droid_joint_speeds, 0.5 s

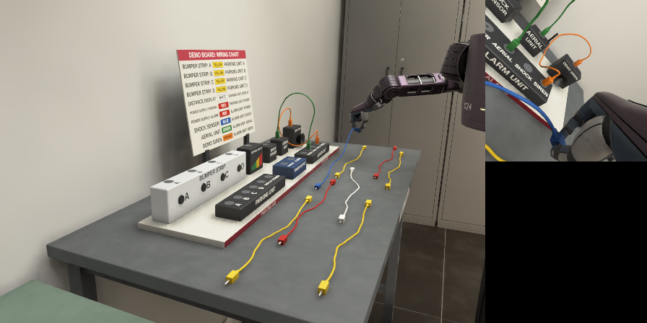R joints 105 133 -114 127 33 -63 47, 210 -550 117, -8 -25 -96, 73 -67 12, 3, tips 13 27 104, 13 48 105, 6 38 52, -9 35 47, -18 35 43. Torso joints 676. Base. Camera 737 931 396, -6 -96 -26, -100 6 -1

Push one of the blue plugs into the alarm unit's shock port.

[0.20, 0.12, 0.11, 0.14, 0.27, 0.00, 0.36, 1.00, 0.000, 0.000, 0.000, 0.000, 0.000, 0.000, 0.000, 0.000, 0.000, 0.000, 0.000, 0.000, 0.000, 0.000, 0.000, 0.000, 0.000, 0.000, 0.000]
